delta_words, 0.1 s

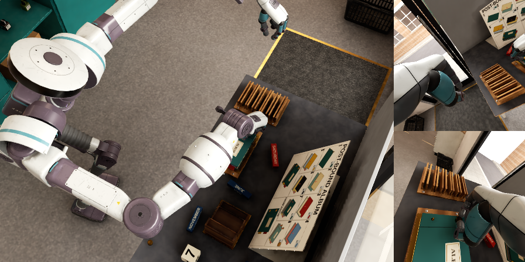R 197 1465 802, -2 100 0, 82 1 57, 3, tips 23 40 133, 27 72 136, 9 55 87. L 269 1249 1128, -1 100 -1, -87 0 49, 2, tips 21 -41 153, 24 -74 155, 9 -54 92. Base. Camera 2372, -1 87 49, 100 1 0

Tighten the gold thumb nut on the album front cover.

R left 1 down 1 cw 20 close 2t501503499i501496498m500500499 L right 0 open 1t500501501i500500500m500500500 B500500500
